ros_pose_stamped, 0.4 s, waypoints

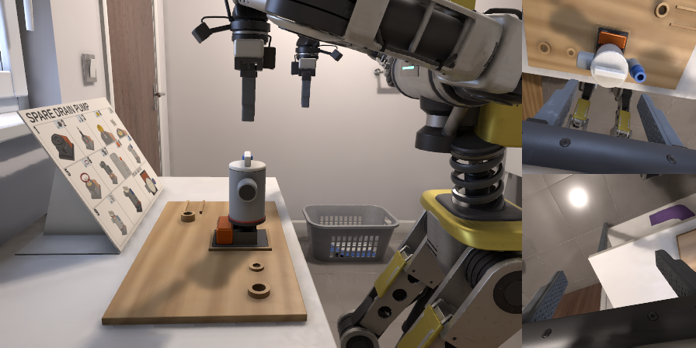R 298 -358 1060, 0 0 -100, 0 100 0, 110. L 410 86 1066, 0 0 -100, 10 -100 0, 75. Base. Camera 326 761 1130, 8 -96 -26, -100 -9 2
right_pose: {position: {x: 0.2979, y: -0.3577, z: 1.0597}, orientation: {x: 0.000, y: 1.000, z: -0.001, w: 0.000}}
right_gripper: {position: 0.1100}
left_pose: {position: {x: 0.4098, y: 0.0855, z: 1.0664}, orientation: {x: -0.999, y: -0.048, z: -0.002, w: 0.001}}
left_gripper: {position: 0.0749}
base: {forward: 0.0000, left: 0.0000, turn_left: 0.000}

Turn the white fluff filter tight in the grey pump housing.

right_pose: {position: {x: 0.2979, y: -0.3577, z: 1.0598}, orientation: {x: 0.000, y: 1.000, z: 0.000, w: 0.000}}
left_pose: {position: {x: 0.4098, y: 0.0855, z: 1.0704}, orientation: {x: -0.999, y: -0.048, z: -0.002, w: 0.002}}
